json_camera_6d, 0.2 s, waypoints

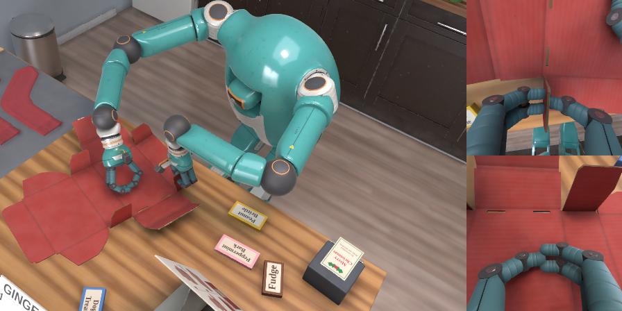R -319 110 1391, 24 94 25, -74 34 -57, 0, tips 0 -7 127, 12 2 130, -12 1 125. L -157 75 1393, -3 63 78, -64 -61 47, 0, tips 0 10 129, 12 -5 131, -12 -5 130. Base. Camera 1128, 12 -68 -72
{"right": {"position": [-0.319, 0.110, 1.391], "rotation": [0.623, 0.048, -0.781, -0.745, 0.341, -0.573], "gripper": 0.000, "thumb": [0.000, -0.007, 0.127], "index": [0.012, 0.002, 0.130], "middle": [-0.012, 0.001, 0.125]}, "left": {"position": [-0.157, 0.075, 1.393], "rotation": [-0.771, 0.478, -0.420, -0.636, -0.614, 0.468], "gripper": 0.000, "thumb": [0.000, 0.010, 0.129], "index": [0.012, -0.005, 0.131], "middle": [-0.012, -0.005, 0.130]}, "base": [0.000, 0.000, 0.000]}

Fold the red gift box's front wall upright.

{"right": {"position": [-0.322, 0.118, 1.404], "rotation": [0.618, 0.052, -0.784, -0.745, 0.355, -0.564], "gripper": 0.000, "thumb": [0.000, -0.007, 0.128], "index": [0.012, 0.003, 0.130], "middle": [-0.012, 0.003, 0.129]}, "left": {"position": [-0.171, 0.080, 1.384], "rotation": [-0.767, 0.521, -0.375, -0.642, -0.615, 0.458], "gripper": 0.000, "thumb": [0.000, -0.006, 0.118], "index": [0.012, 0.009, 0.122], "middle": [-0.012, 0.008, 0.121]}, "base": [0.000, 0.000, 0.000]}
